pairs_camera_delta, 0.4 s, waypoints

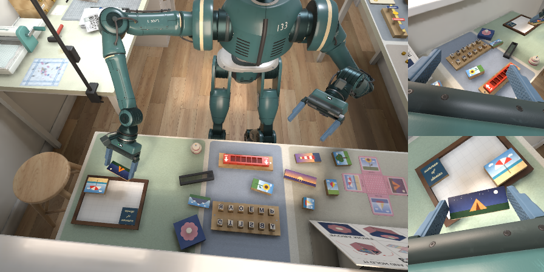R -312 120 888, -31 88 35, -88 -41 24, 98. L 326 -29 765, -67 74 -2, -61 -53 59, 110. Base. Camera 907, -2 -51 -86

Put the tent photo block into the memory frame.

R: position x=+15 y=+31 z=-8 rotation rx=-0.2 ry=-8.4 rz=-14.2 grip=-7 | L: position x=+0 y=+0 z=+0 | base forward=+0 left=+0 turn_left=+0.0
